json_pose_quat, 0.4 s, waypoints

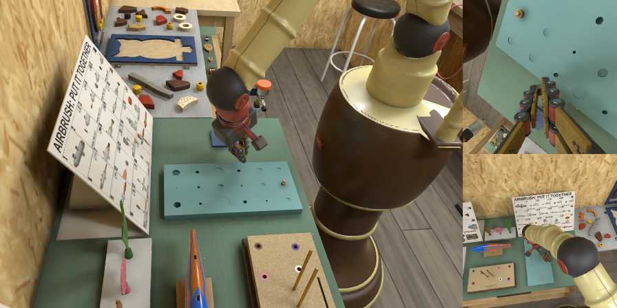R 486 174 75, -23 -35 -91, 74 54 -40, 5. Base. Camera 635 855 713, -13 -72 -68, -99 9 10
{"arm": {"position": [0.486, 0.174, 0.075], "rotation": [0.028, -0.428, -0.877, 0.214], "gripper": 0.005}, "base": [0.000, 0.000, 0.000]}

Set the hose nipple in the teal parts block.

{"arm": {"position": [0.519, 0.206, 0.075], "rotation": [0.200, -0.095, -0.963, 0.156], "gripper": 0.000}, "base": [0.000, -0.001, 0.000]}
